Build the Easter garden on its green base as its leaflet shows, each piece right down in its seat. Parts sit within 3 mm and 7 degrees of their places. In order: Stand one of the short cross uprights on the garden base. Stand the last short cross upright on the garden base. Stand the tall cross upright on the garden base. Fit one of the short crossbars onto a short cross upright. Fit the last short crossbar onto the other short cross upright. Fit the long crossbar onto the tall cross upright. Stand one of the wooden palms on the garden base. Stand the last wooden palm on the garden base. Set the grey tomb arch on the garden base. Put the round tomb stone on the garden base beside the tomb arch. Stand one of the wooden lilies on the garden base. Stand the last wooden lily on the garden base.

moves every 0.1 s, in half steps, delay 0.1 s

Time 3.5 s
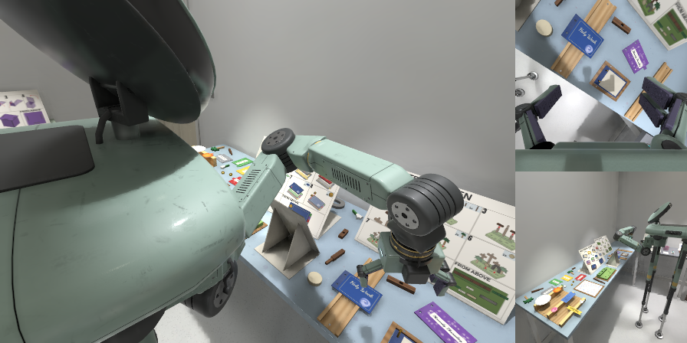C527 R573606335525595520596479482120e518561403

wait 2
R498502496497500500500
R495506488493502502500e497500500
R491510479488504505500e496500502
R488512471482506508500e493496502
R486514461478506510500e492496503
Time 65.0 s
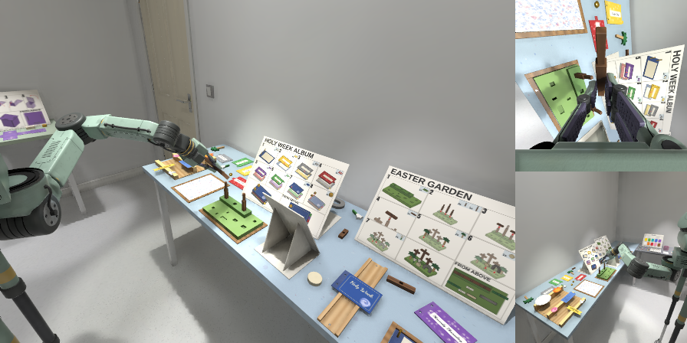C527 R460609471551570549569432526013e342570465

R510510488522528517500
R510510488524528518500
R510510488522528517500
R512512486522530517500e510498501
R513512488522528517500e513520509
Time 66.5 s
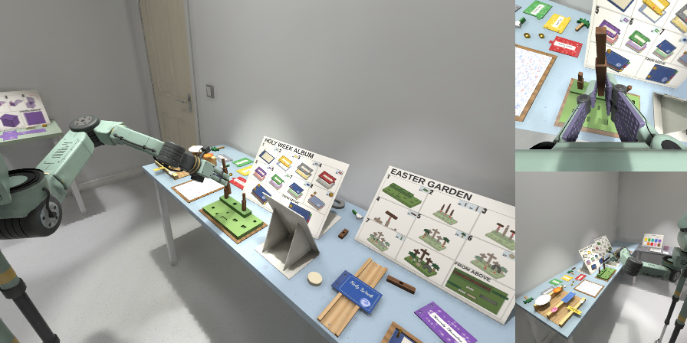C527 R469617461557564552576484437013e352571466

R514520493521522516500e518522507
R517528502516516512500
R521538510510510506500
R522546514
R518542516500502500500
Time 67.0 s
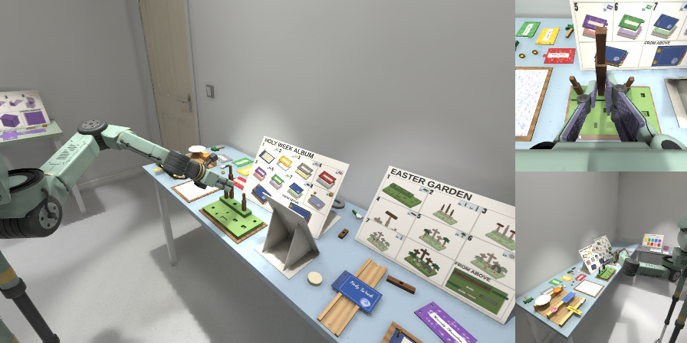C527 R474625462558563552568500426013e357576467

R512528510
R505512504
hold
hold
hold
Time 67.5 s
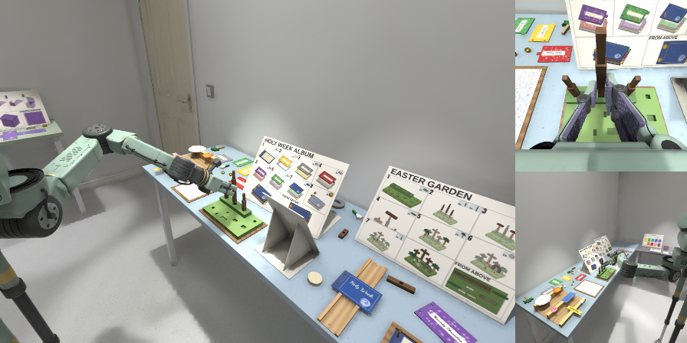C527 R475629464558563552567499426013e358579468

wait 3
R502502501502500501500
R503506500
R503508500
R500508500
R500506500
R500506500
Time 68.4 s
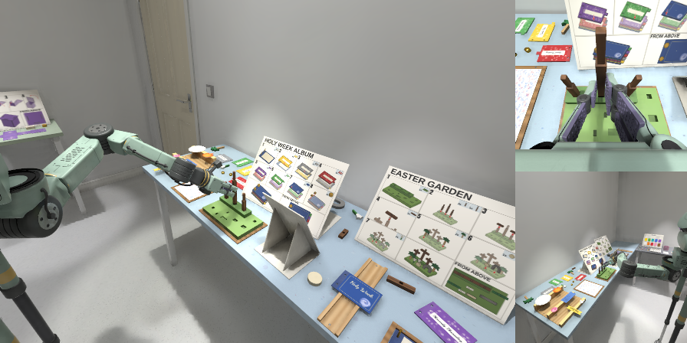C527 R476631464558563552567500426013e359580468

R500506500
R500506500
R500506500
hold
hold
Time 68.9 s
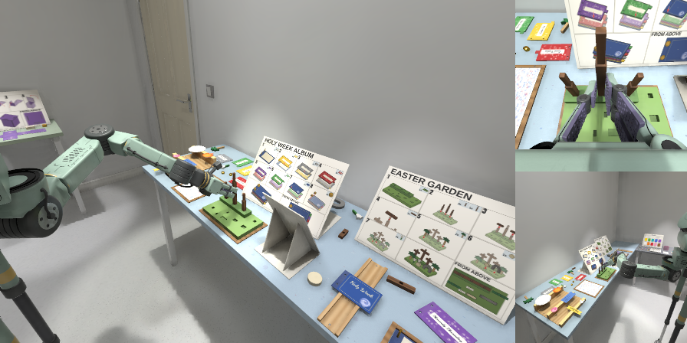C527 R476632464558563552567500426013e359580468

hold
R500504500
R500508500
R500512500
R500510500
R500508500
